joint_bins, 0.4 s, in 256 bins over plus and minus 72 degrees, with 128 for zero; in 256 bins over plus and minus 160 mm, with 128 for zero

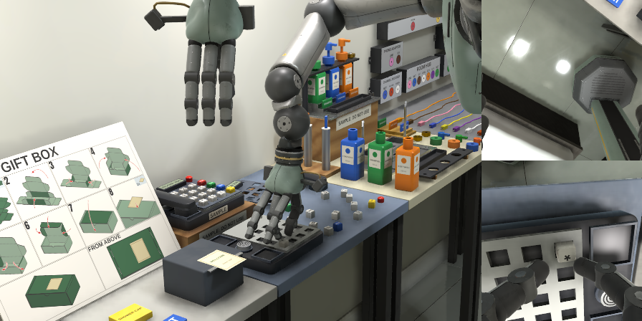R joints 77 30 -108 105 -60 -19 99, 451 -78 63, 8 14 -99, 46 87 16, 21, tips 0 -20 145, 23 93 137, 0 18 147, -23 93 136. L joints -18 138 21 102 -73 43 -145, 480 412 471, 0 0 -100, 0 -100 0, 126, tips 0 76 145, 23 -74 147, 0 -74 147, -23 -74 147. Torso joints 821. Base. Camera 262 1490 743, 16 -94 -31, -99 -16 -3

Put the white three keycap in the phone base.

132 154 124 130 137 137 96 50 128 127 128 128 135 123 128 130 128 128 135 123 128 128 128 128 128 128 128 255 128 128 128 128 128 128 128 128 128 128 128 128 129 128 128 128
